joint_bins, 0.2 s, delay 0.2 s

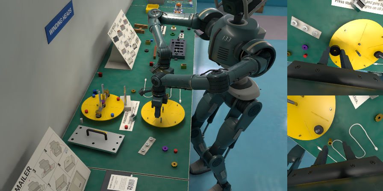R joints 92 39 -108 119 -97 75 -133, 368 -127 113, 0 0 -100, 56 -83 0, 45. L joints 95 23 -112 86 -84 71 -154, 498 98 114, 0 1 -100, -57 -82 -1, 31. Torso joints 426. Base. Camera 1008 1190 1135, -29 -74 -60, -93 37 0

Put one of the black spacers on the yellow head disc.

129 164 125 139 124 129 132 104 128 129 129 128 129 128 128 0 127 128 128 128
